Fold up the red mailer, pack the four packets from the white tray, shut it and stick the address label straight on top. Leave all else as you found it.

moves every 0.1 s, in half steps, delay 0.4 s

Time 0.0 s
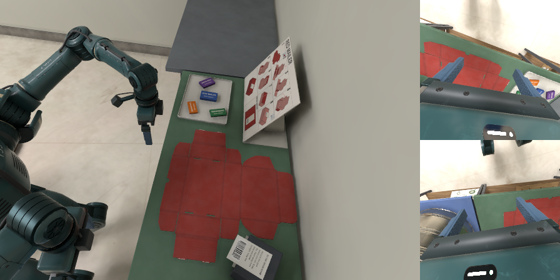C554 R444660282500600499498501600110e406617219 L466674386500600500498500600110e410630434

hold
R500496500 L500496500
R500484500e500484500 L500484500e500484500
R500468500e500466500 L500468500e500466500
R500454500e500456500 L500454500e500454500
R500448500e500454502 L500446500e500454498
R500448500e500456502 L500448500e500456498
R500454500e500458500 L500454500e500458500
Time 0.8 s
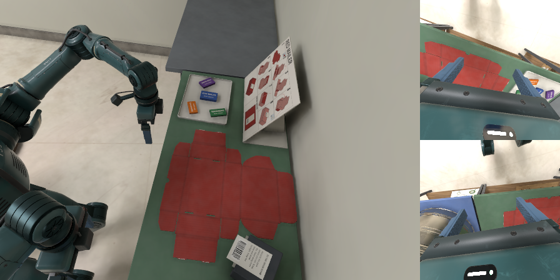C554 R444659282500600499498501600110e406616219 L466673386500600500498500600110e410629434

R500462500e500458500 L500462500e500460500
R500462500e500458500 L500462500e500458500
R500458500e500458500 L500460500e500458500
R500456500e500458500 L500456500e500458500
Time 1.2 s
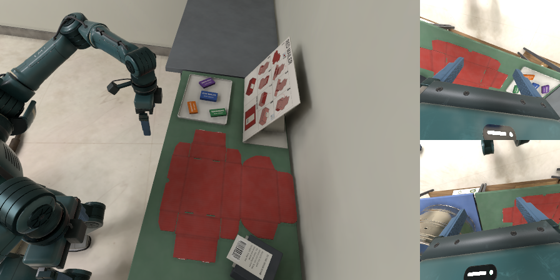C554 R444647282500600499498501600110e406606220 L466661386500600500498500600110e410619434

R500462500e500460500 L500462500e500460500
R500472500e502462498 L500472500e500464502
L500488500e500480502
hold
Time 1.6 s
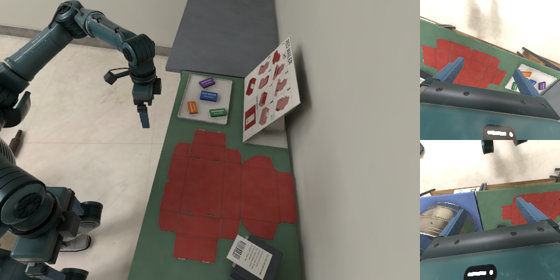C554 R444638282500600499498501600110e406597220 L466652386500600500498500600110e410610434

hold
hold
hold
hold
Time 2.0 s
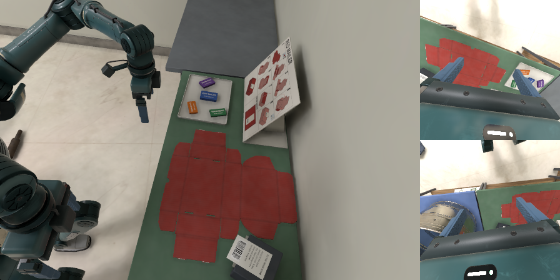C554 R443634282500600499498501600110e406590219 L466648386500600500497500600110e410603434

B502503499
B504508497
B507514495
B510520493
B513525491
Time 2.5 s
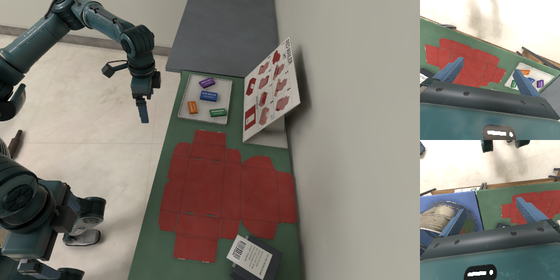C554 R444634282500600499498501600110e406591219 L466647386500600500498500600110e410604434

B516529490
B517531489
B519534488
B519536487
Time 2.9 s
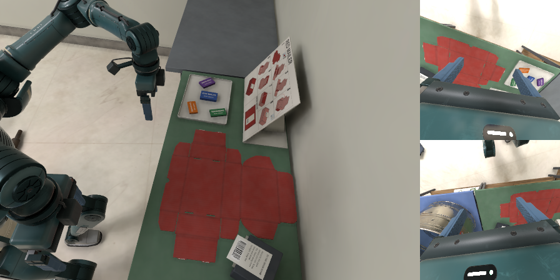C554 R445633286500600499499501600110e407591224 L469647389500600500499500600110e414604438

B520537487
B520537487
B519534488
B517532488
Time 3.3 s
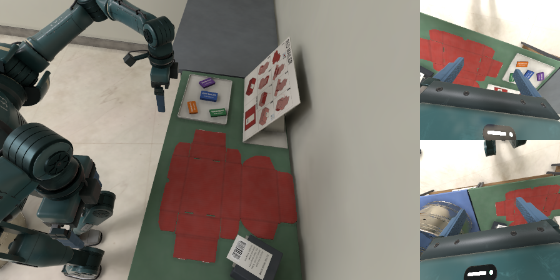C554 R451633296500600499502501600110e411591235 L478647399500600500502500600110e424604450

B515529489
B513526491
B511521493
B508515495
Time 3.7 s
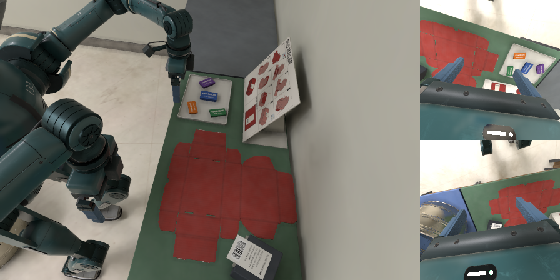C554 R458634308500600499506501600110e415591249 L489647409500600500506500600110e437604462

B505509496
hold
hold
hold
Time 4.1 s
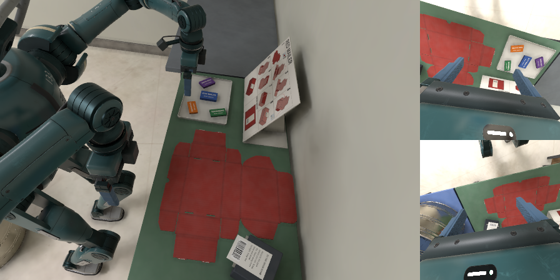C554 R463633317500600499509501600110e419591258 L497648417500600500509500600110e446604471

R498502500
R497508508506506503500
R491520521517514510500
R484534534528524517500
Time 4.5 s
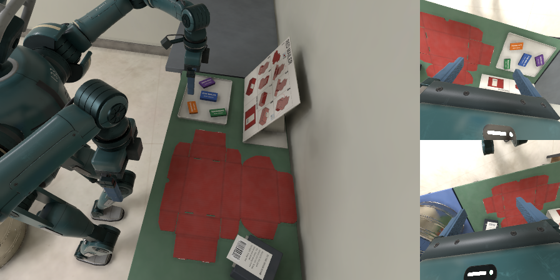C554 R464633318500600499510501600110e419591260 L499647418500600500509500600110e449604473

R476540547539534525500e499532478
R469542560549546536500e497538472
R467536573556560547500e494548467
R469524576558572561500e491558463
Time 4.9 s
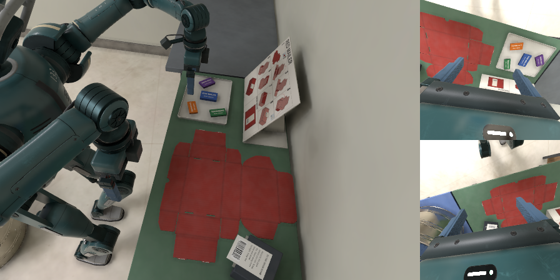C554 R463635320497600505514495599110e420592259 L499647418500600500509500600110e449604473

R477510575560584577500e485564462
R494496567559590589500e479566462
R515488553557594602500e471568461
R536490532552596612500e466564466
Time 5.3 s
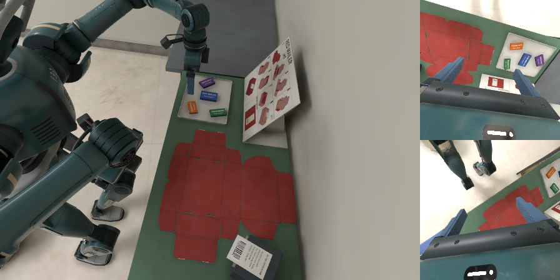C554 R457644332480589541549473583110e419600254 L499647418500600500509500600110e449604473

R553502507549594621500
R565520486546588623500
R567540468543582622500
R559560456539576618500
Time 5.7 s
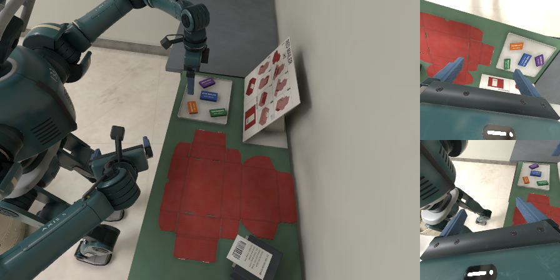C554 R455644347478547586597500525110e416613246 L499647418500600500509500600110e449604473

R546572450534566609500
R530574450529554591500
R517572456523546576500
R508558467515534557500
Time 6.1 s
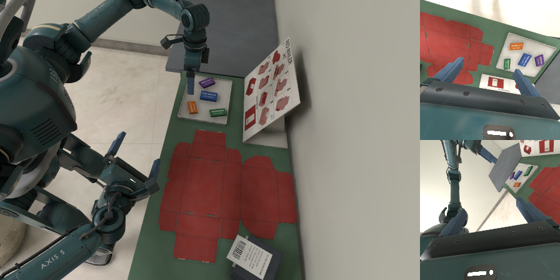C554 R467647346515511598560578481110e407625240 L499647418500600500509500600110e449604473

R502540480511522537500
R501518490504510518500
R500506496
R500500500500500500500
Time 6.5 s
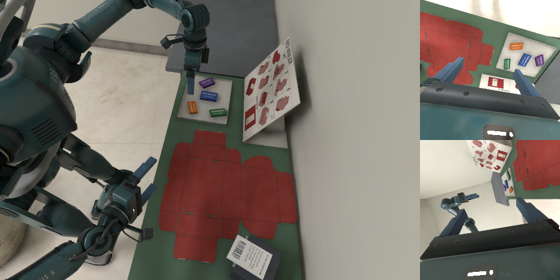C554 R475660337545513589494599489110e399632237 L499647418500600500509500600110e449604473

hold
hold
R502500500
R510502497500504504500
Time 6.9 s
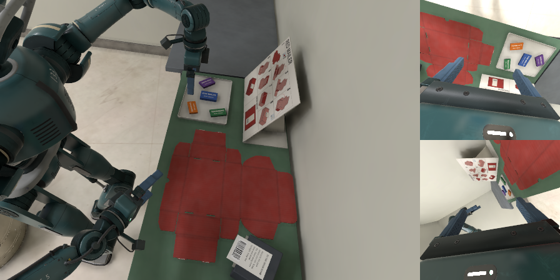C554 R475667333553519583469595498110e397633237 L499647418500600500509500600110e449604473

R523508491502512514500
R540516485501520522500
R554522477504526530500
R565528470507536539500
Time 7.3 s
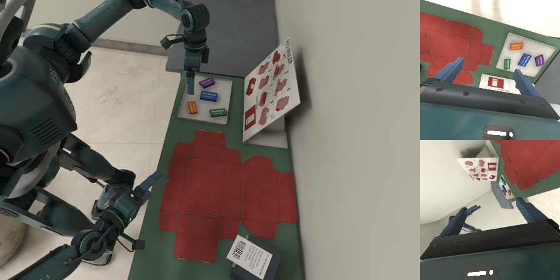C554 R475667333553519583469595498110e397633237 L499647418500600500509500600110e449604473

R572534463508544547500
R573540459511552553500
R569542455513558555500
R561546456515564559500
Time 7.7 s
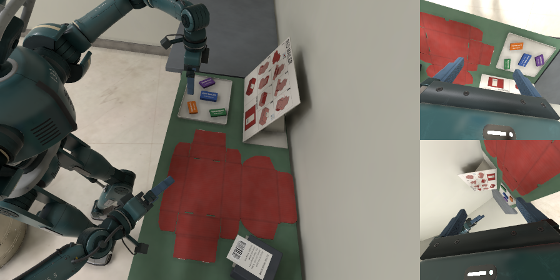C554 R483671330559526576455589504110e401632238 L499647418500600500509500600110e449604473

R549544458516568561500
R536544463516570563500
R519542471516572563500
R502538480516572561500
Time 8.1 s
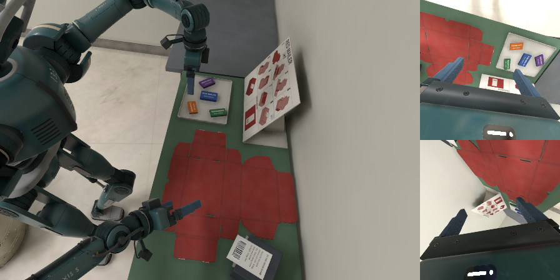C554 R499679322569547555431565531110e410632241 L499647418500600500509500600110e449604473

R485532490514572561500e553502534
R472524499509566557500e549506534
R463516507505560554500e547506537
R457508511502554550500e543502537
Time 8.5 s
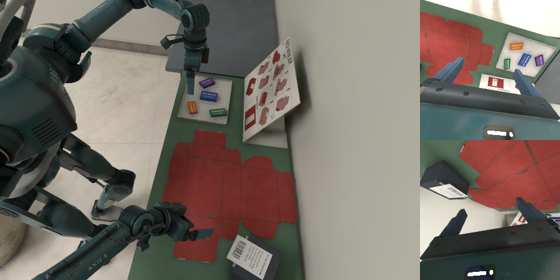C554 R507687315564570531433532567110e422631247 L499647418500600500509500600110e449604473

R456502516499546544500e536506532
R458496517497538539500e530506529
R464492515496530533500e525506525
R471494512497522525500
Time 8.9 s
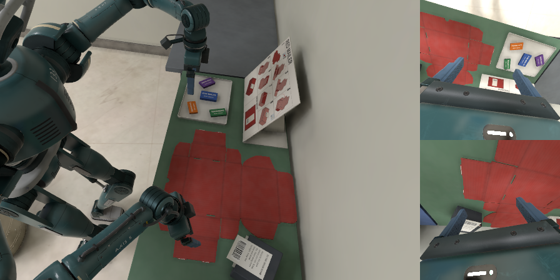C554 R503694313539592511468502595110e433632254 L499647418500600500509500600110e449604473

R481494508498514516500
R488496503499508508500
hold
hold
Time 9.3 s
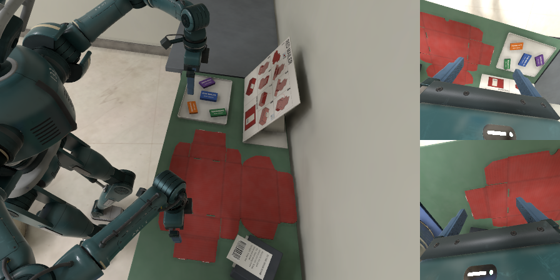C554 R493694316508600502503498600110e439633260 L499647418500600500509500600110e449604473

hold
L500542484500500500495
L500586468
L501606462
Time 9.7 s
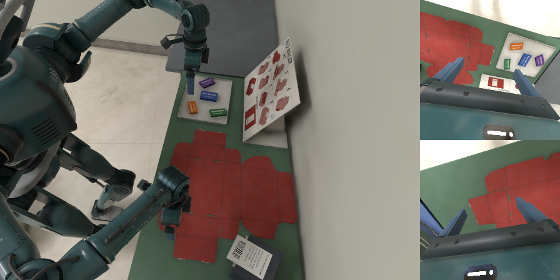C554 R491693317500600500510500599110e441633262 L499647418500600500509500600110e449604473

L501604462500500500495e526532483
L499602462e526530479
L499602462e527532474
L501602462e529540472
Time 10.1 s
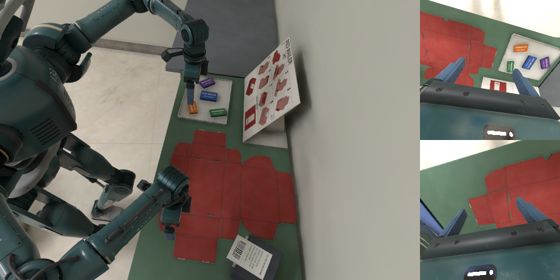C554 R491693317500600500510500599110e441633262 L499659414500600500509500600105e451607472

L502598466e527540472
L501560478e516524482
L499520492
hold
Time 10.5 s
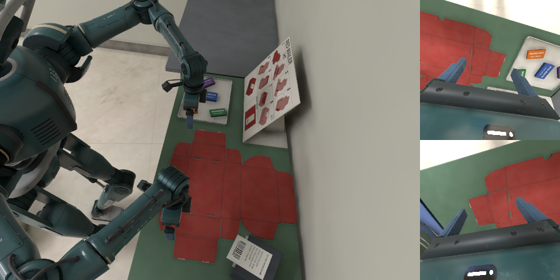C554 R491693317500600500510500600110e441633262 L499681406500600501509499600100e457614467

L500498500498502500500
hold
L500500500500500500500
hold
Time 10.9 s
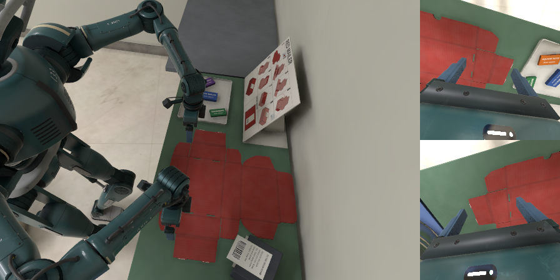C554 R491693317500600500510500600110e441633262 L500692402500600501509499600100e461619463

hold
R496518500502500500485 L496516502498500500488
R492534501504500500471 L493534505494500501475
R488542501504500500500 L489544507494500501500
R490538501506500499470 L489542505494500501477
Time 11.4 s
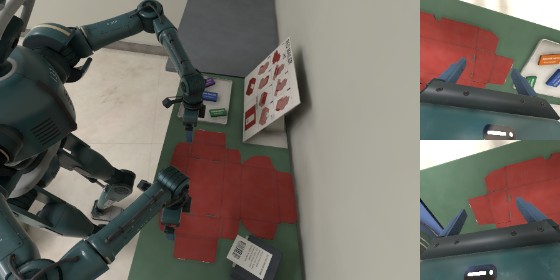C554 R491693317500600500510500600110e441633262 L500692402500600500510500600100e460619463

R488540501506500499500 L488542503494500501500
R490540501506500499473 L488542503494500501482
R490540501506500499500 L489540505494502501500
R490540501506500499479 L489540505494502501486e497512506
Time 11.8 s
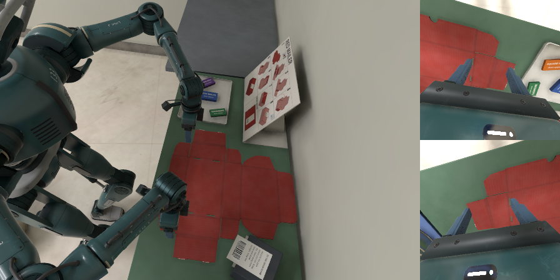C554 R489699318500600503510497599083e440636261 L498699403500600497510503599072e460622465

R490540501504500500500 L489544505494500501500e499516504
R490542503504500500500 L492544501
R495548505 L494548499498500500500
R499550504 L498548496498500500500
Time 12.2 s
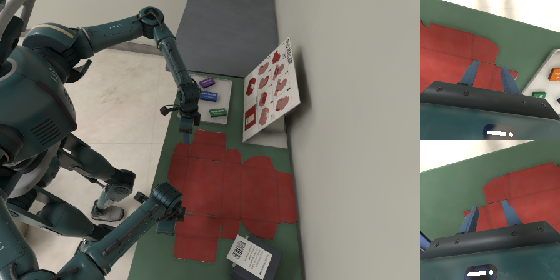C554 R487708318501600508510492599047e438641259 L496707404499600492511508599045e459627468

R500532504 L500532498
hold
R500508500 L500508500
hold
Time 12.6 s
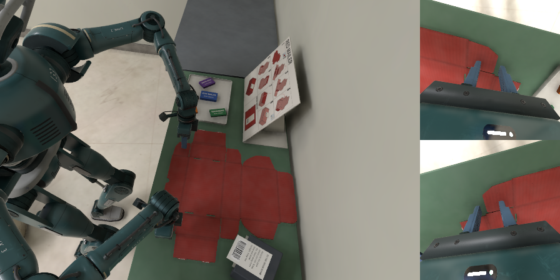C554 R485718319501600510510490599040e436645258 L494717404499599490511510599040e459631468

R500508502
R501506506 L499506494
R501504512 L499504488
R502504520 L498502480
R501504524e509498509 L497502476
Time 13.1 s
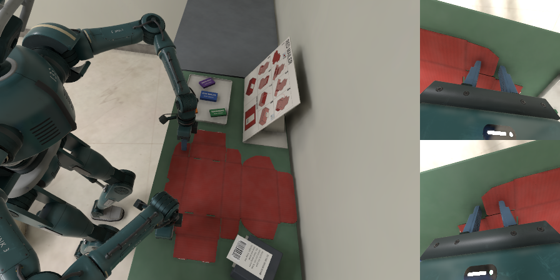C554 R485719319501600509510491599040e437647259 L494719404499599490510510599040e460633468

R500502518 L498500484
R500498514 L497496490
R498486516 L495486489
R492476517 L491474489
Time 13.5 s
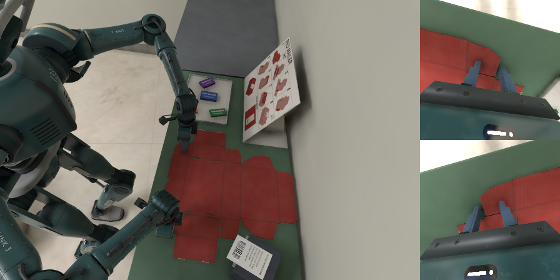C554 R485719320501600508510492599040e438647260 L494719402499600491510509599040e460633466

R478476519 L476474489
R462486521 L460484489
R454490522 L450492490e492488513
R452492520 L448492490
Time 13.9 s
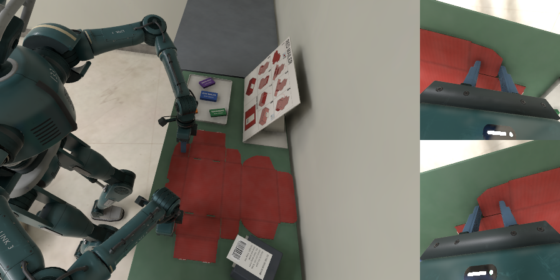C554 R485719321501600508510492599041e439646261 L493718401499600492510508599041e461633466

R452494522 L448492490
R454494522 L450492490
R465484528 L460484483
R478474535 L471474473
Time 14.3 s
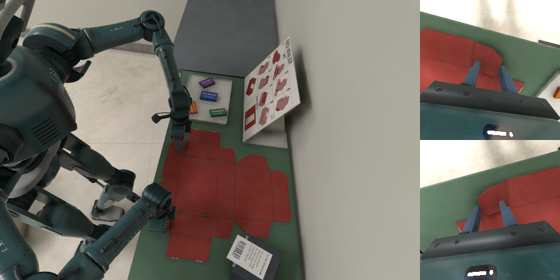C554 R479715322501600508510492599041e436644258 L487715401499600492510508599042e459630469

R490468548510498501500 L481468458490502503500
R497470559516498500500 L483470444484502504500
R501482570524498499500e516504516 L484482434478502505500
R501498574528498499500e512512513 L483498430472502505500e508512487
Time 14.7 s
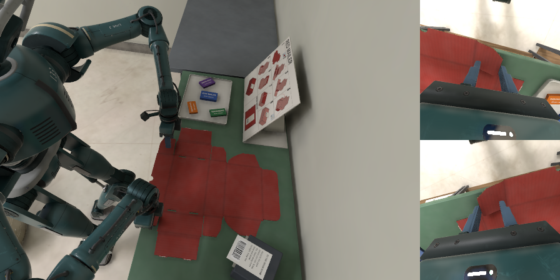C554 R470713324501600507510493599042e434644256 L478712401500600492510508599042e457628472

R501520572532498500500e505526509 L484520435471500508500
R502540564532500500500 L485536441469500510500
R500558552532500500500 L486554451469500510500
R498570536530500500500 L491560463471500508500
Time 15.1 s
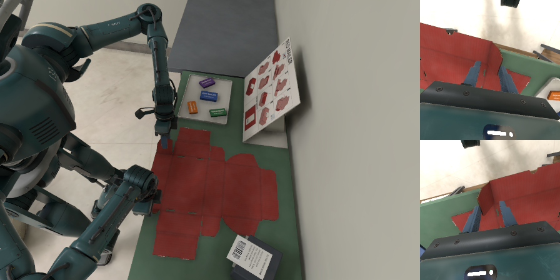C554 R470704332503599513510487599041e437641258 L476703393501599486510514598041e458626469

R504538532528500497500 L496534468474500501500
R500528520520500496500 L496528480480500500500
R501518510 L499518490
R500502502504500500500 L502502498
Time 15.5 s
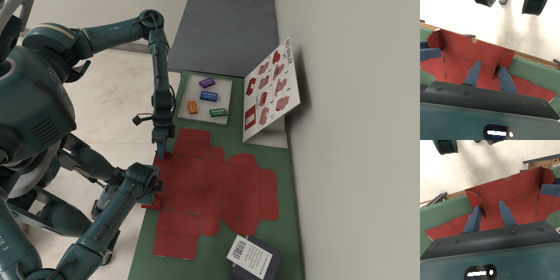C554 R470708346503595532509467594040e438647260 L474708380496594467510534594040e459632468

R500470498500500500500 L500468502
R500440496496500500500 L501440506504500500500
R499424494e504480500 L501424508e495454509
R499428494496500502500e505462495 L501430506504500500500
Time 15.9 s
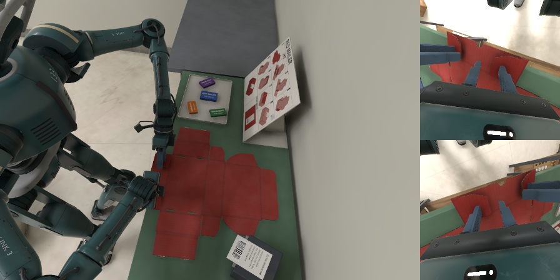C554 R471714350505589546509454588040e435653259 L473714376495589454509547588040e458639469

R500454496e505462495 L502454504
hold
L500500500
hold
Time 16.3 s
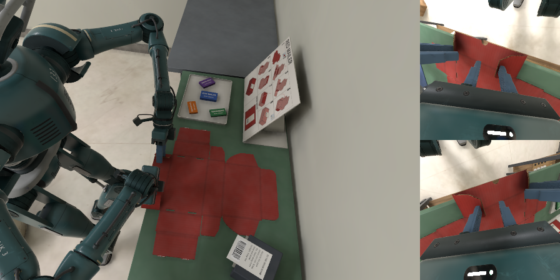C554 R471704350505589544509455589040e435649258 L473703377496589455509545589040e457633471

R500500500
hold
L500502500
hold
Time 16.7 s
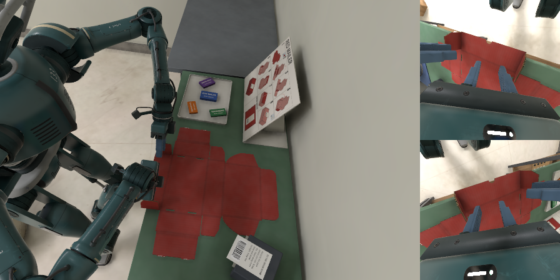C554 R471698349504590544509456589040e436645258 L474697377496590456509544589040e457629472

R521506489496500500500 L523506505506500499500
R559516471488500501500 L564516516514500498500
R578524450482498502509 L589524531518500498509
R571526435480498502500 L583528548518498500500
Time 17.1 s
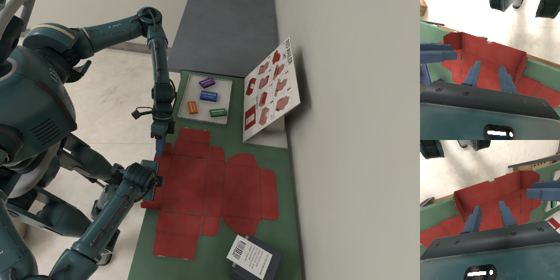C554 R471698349504590544509456589040e436645258 L474697377496590456509544589040e457629472

R549526423480500500522 L562528565518498498524
R529528412480500500500 L546530579520500498500
R518530403480500500523 L539530590520500498522e490496515
R514530402482500502500e479492478 L537530590520500498500
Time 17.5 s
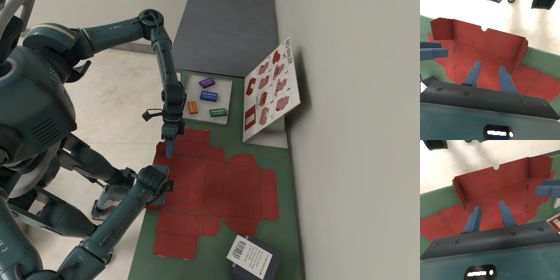C554 R479700345504592539509461592040e439644260 L482700379496592462510538592040e459630468

R514528405482500502523e484492484 L535528588518500496523
R515528407482500502500e484496486 L535530588518500496500
R510538432486500502500e491506493 L526538565514500498500
R505548463492500501500 L514548533510500499500
